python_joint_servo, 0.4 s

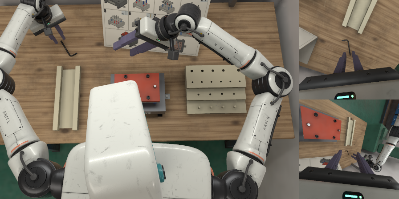R joints 86 26 -72 91 -71 67 -121, 469 75 289, -5 70 -71, -5 71 71, 60. L joints 84 40 -90 53 -91 84 -132, 594 379 91, 0 0 -100, -58 81 0, 24. Torso joints 381. Base. Camera 91 -22 1104, 25 1 -97, 5 -100 1
right.servo_j([1.501, 0.448, -1.264, 1.585, -1.238, 1.165, -2.119])
right.gripper.move(0.060)
left.servo_j([1.471, 0.701, -1.577, 0.925, -1.590, 1.468, -2.298])
left.gripper.move(0.024)
torso.move(0.381)
base.move(0.000, 0.000, 0.000)

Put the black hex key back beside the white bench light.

finish()
